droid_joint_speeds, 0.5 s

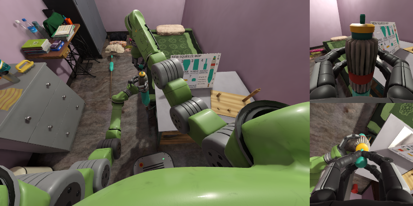R joints -13 57 38 12 128 137 -148, 673 -59 1123, 0 0 -100, 33 -94 0, 0, tips 19 -5 144, 18 6 143, -18 11 145, -18 -14 146. L joints -8 12 12 64 -108 49 170, 676 -56 983, 64 -76 -9, -77 -64 0, 65, tips 19 40 146, 18 -40 146, -18 -40 146, -18 41 146. Torso joints 771. Base. Camera 97 -16 1602, 50 -12 -86, -23 -97 0

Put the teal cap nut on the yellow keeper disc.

[0.01, 0.01, -0.03, 0.01, 0.01, -0.02, 0.01, 1.00, 0.000, 0.000, 0.000, 0.000, 0.000, 0.000, 0.000, 0.000, 0.000, 0.000, 0.000, 0.000, 0.00, 0.00, 0.00, 0.00, 0.00, 0.00, 0.00, 0.61, 0.000, 0.000, 0.000, 0.000, 0.000, 0.000, 0.000, 0.000, 0.000, 0.000, 0.000, 0.000, 0.000, 0.000, 0.000, 0.000]
